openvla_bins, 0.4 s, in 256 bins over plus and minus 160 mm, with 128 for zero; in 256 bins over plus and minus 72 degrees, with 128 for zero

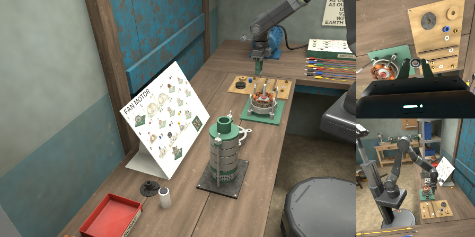R 386 -230 1327, 9 82 56, 50 -53 69, 31. Base. Camera 726, -9 -83 -56

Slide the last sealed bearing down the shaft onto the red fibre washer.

121 140 53 127 122 124 49 128 128 128
